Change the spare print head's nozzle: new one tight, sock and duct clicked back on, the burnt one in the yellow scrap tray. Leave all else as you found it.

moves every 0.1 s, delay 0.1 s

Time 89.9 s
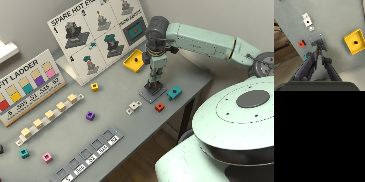C555 R519751445500600500455500589015e602700412

R499501500500441500500
R500500500500439500500
R500500499500440500500e500512505
R500500500500439500500e501503501
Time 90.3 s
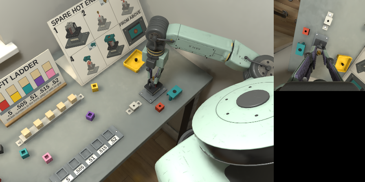C555 R518751445500600500402500521019e602708416

R500500500501440500500e501499499
R500500500500438500500e502497498
R501500499500440500500e502501499
R501500499500439500500e501502500
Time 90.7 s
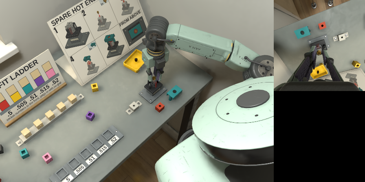C555 R518751444500600500422500437019e602708415

R500500500500440500500e502502500
R500500500500440500500e501496498
R500501500500439500500e501502500
R501500500500438500500e501500499
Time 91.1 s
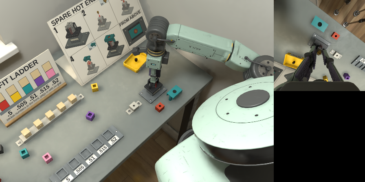C555 R519751444500600500500500400019e602708415

R500500500500438500500e502502500
R500500500500439500500e501498499
R500500500500439500500e500502501
R501500501500439500500e501499499
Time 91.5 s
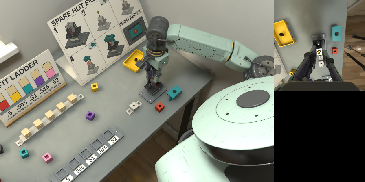C555 R519751444500600500579500438019e602708415

R500500501500439501500e500498499
R500500500500439500500e500500500
R500500500501439500500e500502501
R500500501501438500500e499501501
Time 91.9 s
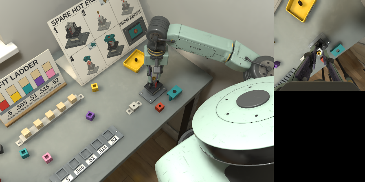C555 R519751444500600500597500523019e602709415

R500500501500439500500
R499500500500448500481
R500500500500488500500e500503501
R500500500500534500500
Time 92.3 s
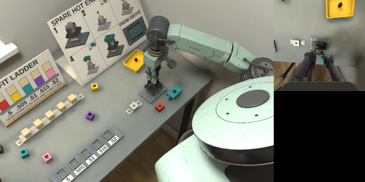C555 R519751445500600500567500574013e602712417

R501500499500557500500
R500500500500561500500e501473488
R500500500499561500500
R500500500499561500500e499484493
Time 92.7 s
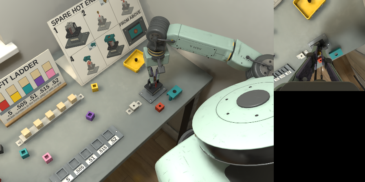C555 R519751444500600500600500497010e603702412

R500500500500561500500e499491496
R499500500500560500500e500500500
R499500500500561500500e500498499
R499500500500561500500e500500500
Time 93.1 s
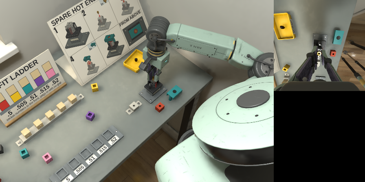C555 R519751444500600500561500420010e602700411

R499500500500561500500e500500500
R499500500500560500500e499499500
R499500500500561500500e500501501
R499500500500560500500e500502501
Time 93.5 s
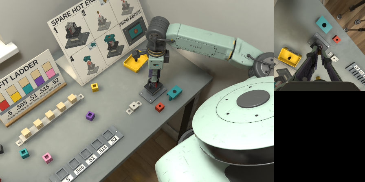C555 R519751444500600500475500403010e602700411

R499500500500561500500e500502501
R499500501500561500500e499502502
R499500501500560500500e499498500
R499500501500562500500e499501501
